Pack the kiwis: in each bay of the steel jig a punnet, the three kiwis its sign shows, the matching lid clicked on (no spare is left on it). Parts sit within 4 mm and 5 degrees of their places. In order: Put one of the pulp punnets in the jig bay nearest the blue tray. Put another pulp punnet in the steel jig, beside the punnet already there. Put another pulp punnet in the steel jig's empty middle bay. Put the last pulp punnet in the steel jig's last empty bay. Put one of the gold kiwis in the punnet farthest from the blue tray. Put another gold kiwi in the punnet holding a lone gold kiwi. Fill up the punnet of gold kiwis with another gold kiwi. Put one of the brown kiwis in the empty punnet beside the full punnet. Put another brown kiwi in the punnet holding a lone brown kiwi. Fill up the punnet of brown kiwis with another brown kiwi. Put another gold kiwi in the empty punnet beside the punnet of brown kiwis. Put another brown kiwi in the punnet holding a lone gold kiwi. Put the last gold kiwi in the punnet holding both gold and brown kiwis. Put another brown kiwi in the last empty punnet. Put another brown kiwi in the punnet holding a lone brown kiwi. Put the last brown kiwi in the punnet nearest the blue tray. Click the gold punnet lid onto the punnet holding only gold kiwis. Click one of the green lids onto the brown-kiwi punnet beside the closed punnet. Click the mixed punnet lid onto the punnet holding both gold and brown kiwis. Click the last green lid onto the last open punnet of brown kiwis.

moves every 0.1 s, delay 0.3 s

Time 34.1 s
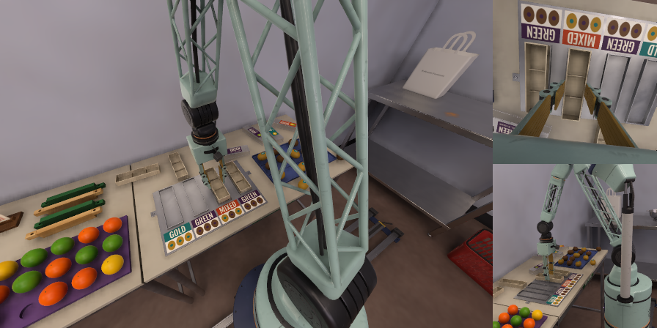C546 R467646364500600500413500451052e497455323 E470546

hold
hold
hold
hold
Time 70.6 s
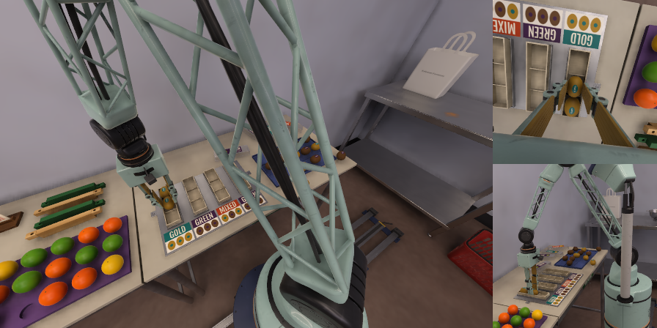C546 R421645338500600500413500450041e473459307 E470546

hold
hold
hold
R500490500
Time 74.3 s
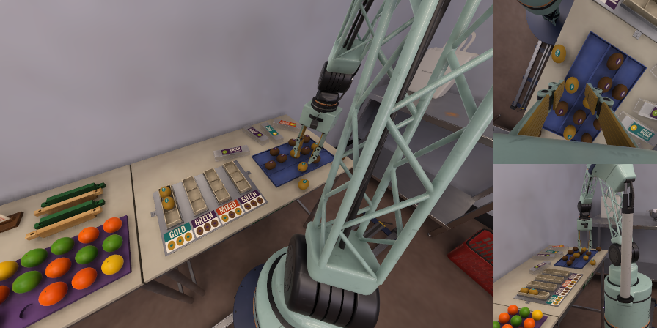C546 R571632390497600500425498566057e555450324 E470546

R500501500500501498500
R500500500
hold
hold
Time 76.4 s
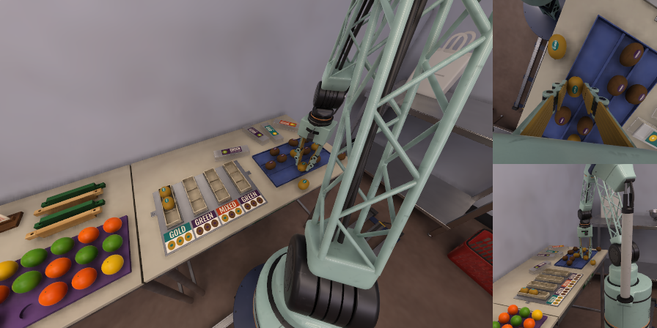C546 R573646390500600500426500567042e559456338 E470546

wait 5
R500490500
R499478500
R491467496500498500500
R481464491500495500500
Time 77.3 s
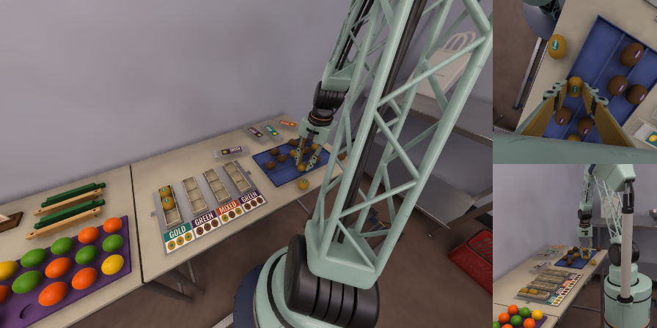C546 R573646390500600500426500567041e559456338 E470546

R467473484500492500500
R456486480499489501500
R451496478499488501500
R450499476499487502500
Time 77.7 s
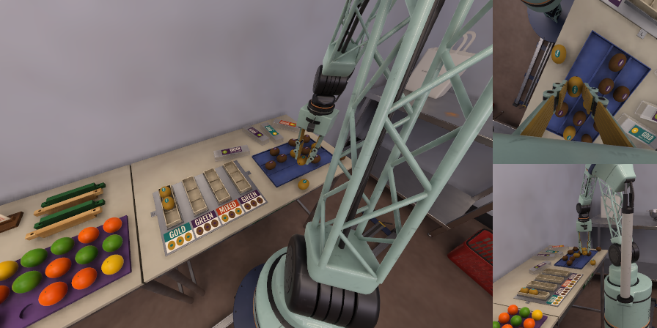C546 R567631388501600501423500563041e554450325 E470546

R449501476499487503500
R449501476498488503500
R449500477498488503500
R450500476498487504500
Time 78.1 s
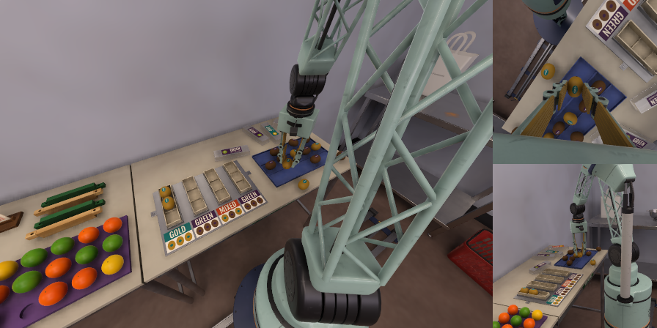C546 R546629378503600501412502548041e543446314 E470546

R451501476499487504500
R452502477499488503500
R453501478498489503500
R454500478497489504500
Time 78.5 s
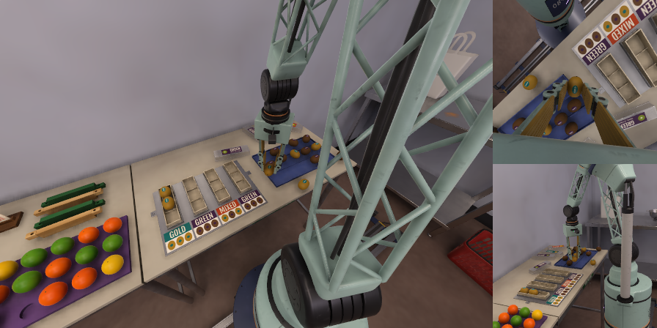C546 R524629368503600501405502531041e534444308 E470546

R454500478498489504500
R454501478498488503500
R454501478498488503500
R455501478498489503500
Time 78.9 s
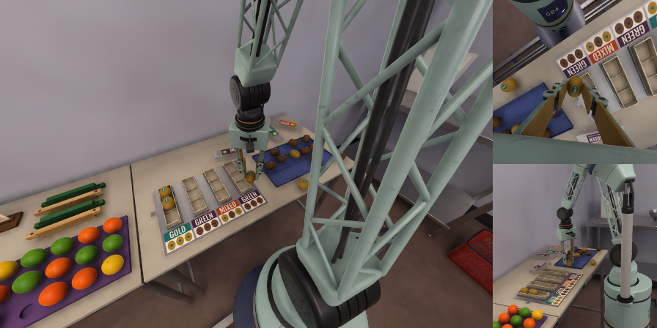C546 R503629359503600501401502514041e526443303 E470546

R454501478498489503500
R453501478497488503500
R452501477497488503500
R451501477498488503500
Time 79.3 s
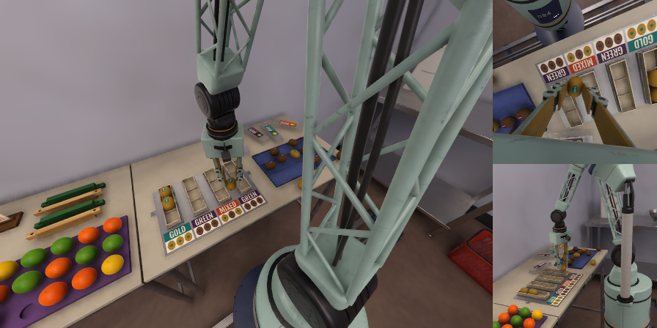C546 R486629351503600502400503499041e518443299 E470546

R450501477498487503500
R449501477497487503500
R450502476497488503500
R449504476498488503500
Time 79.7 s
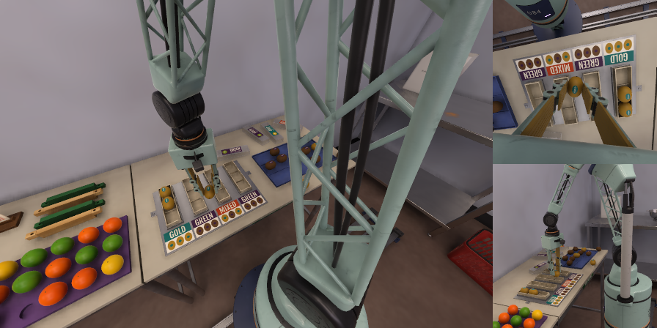C546 R462629340503600502402503478041e508444296 E470546

R452507477498488502500
R458512480498489502500
R467517485498492503500
R481517491498496503500
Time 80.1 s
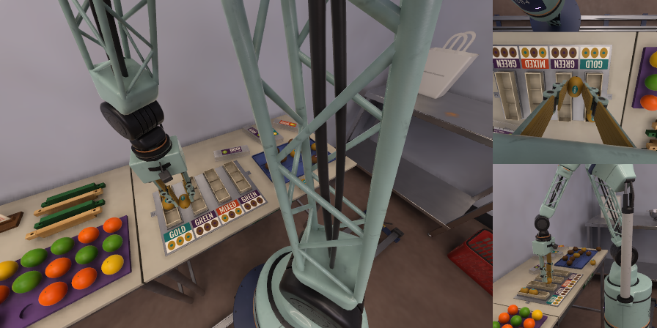C546 R443630331502600502407502463041e496447294 E470546

R492513497498498502500
R498508500
R500504500
R500501500
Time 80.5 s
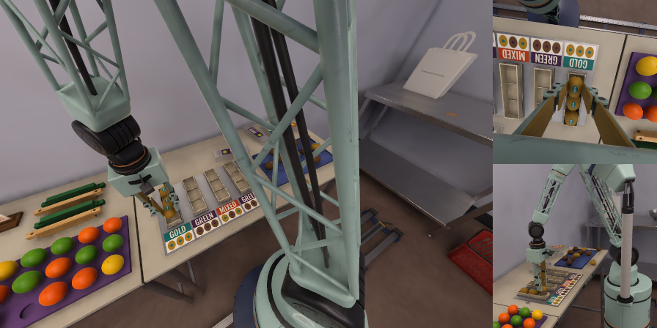C546 R429636324502600501412502452041e484451295 E470546

hold
hold
R500505500
R500511501
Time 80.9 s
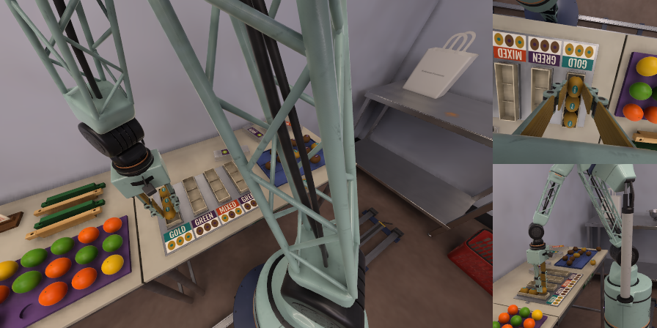C546 R429638324500600500413500451041e482452296 E470546

R499513501500499500500
R500512500
R500509499
R501506499500500501516
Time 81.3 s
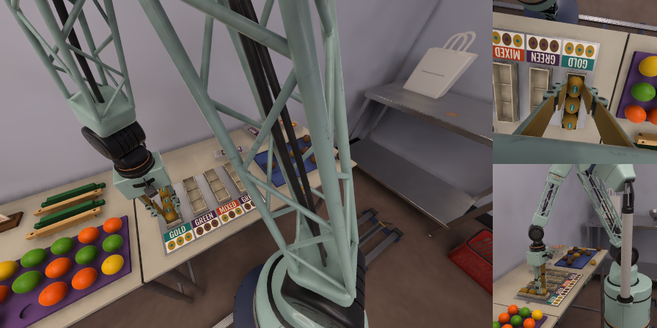C546 R428640324500600500413500451041e480453297 E470546

R501502500
hold
hold
hold
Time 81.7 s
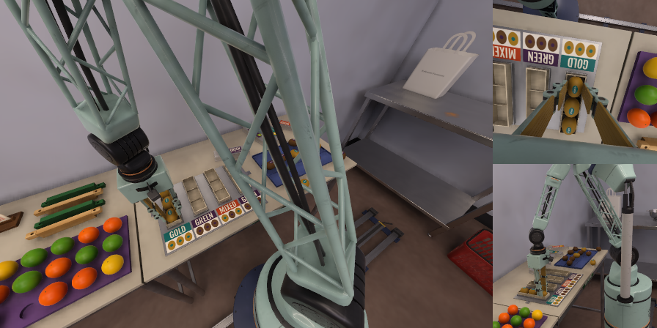C546 R429645324500600500413500450042e477455299 E470546

hold
R500491500
R501480501500501499500
R510470506501505499500
R520467513500509500500
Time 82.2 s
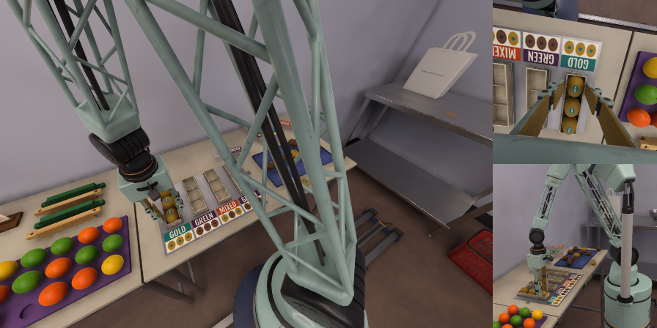C546 R429644324500600500413499450057e477455299 E470546

R531473521500513500500
R538485526500516500500
R541494527500518499500
R543497527500518498500
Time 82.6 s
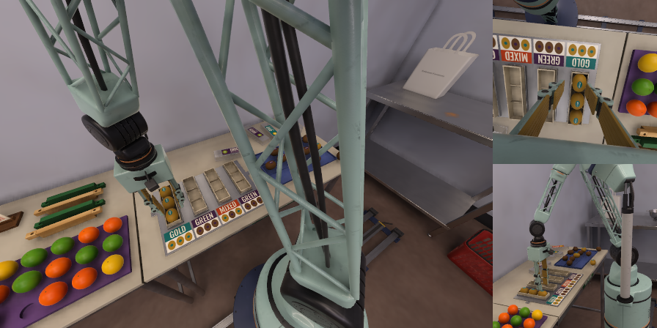C546 R432635326500600500411500455057e489449295 E470546

R542499528501518498500
R542500528501518498500
R542500528501518497500
R542501528502518497500
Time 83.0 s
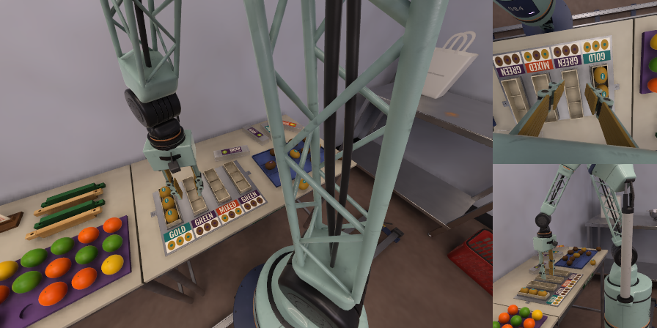C546 R450628339498600499402498481057e503446297 E470546

R543501527502518497500
R542501527502518497500
R541501528501518497500
R542500528501518497500
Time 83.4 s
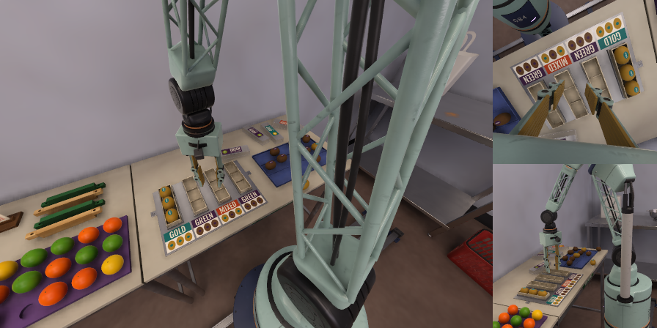C546 R468628351498600498400498508057e511445301 E470546

R542501528502518497500
R543501527502518497500
R542500527501518497500
R542501528501518497500
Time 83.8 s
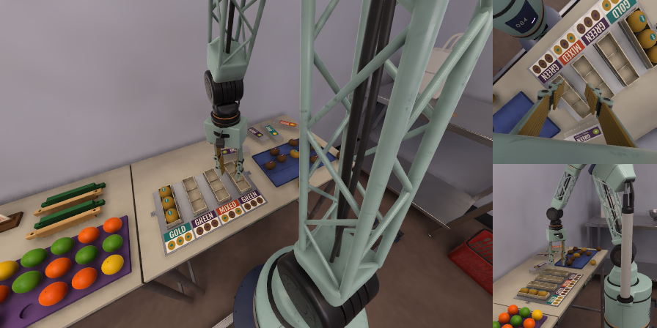C546 R487628363497600498406498535057e519445307 E470546

R542501528501518497500
R543501528501518497500
R543503528501518496500
R541505527501518496500
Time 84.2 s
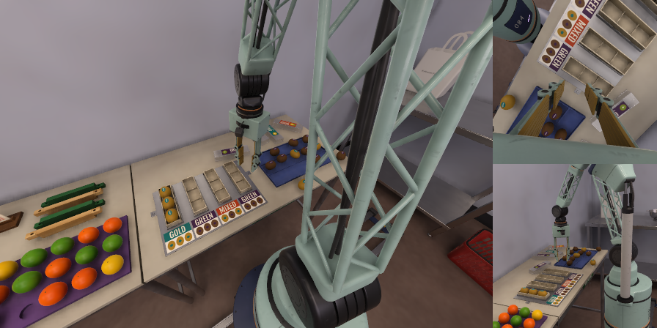C546 R505628375497600499419499559057e526446312 E470546

R537509524501516497500
R532513521501513497500
R520514513501509497500
R509512506
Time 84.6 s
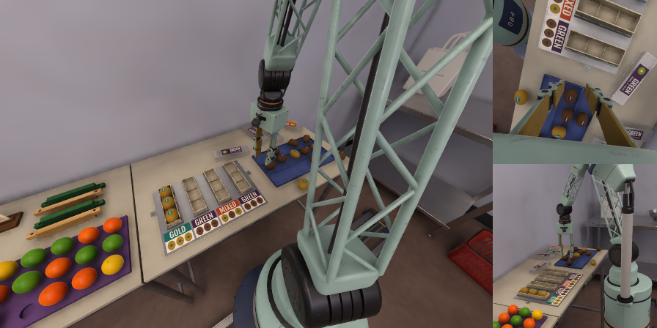C546 R523629387498600498438500579057e534448320 E470546

R503508502502501498500
R501505501
hold
hold
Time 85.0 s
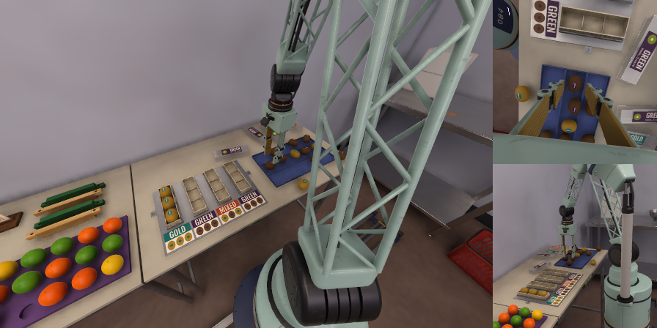C546 R532634393499600499450501587057e537451329 E470546

hold
R501507500500502500500
R501514500
R501520500500501500500
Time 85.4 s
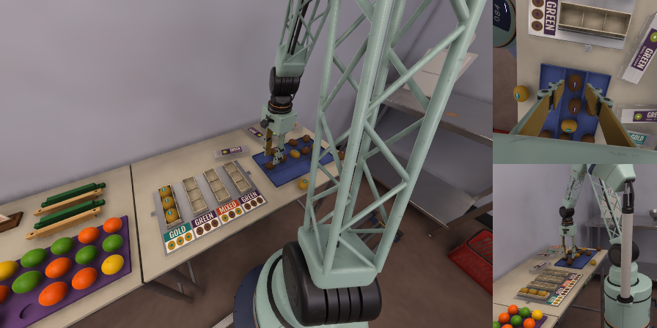C546 R533635393500600500450500587057e537451329 E470546

R500521500
R500517500
R500511500
hold
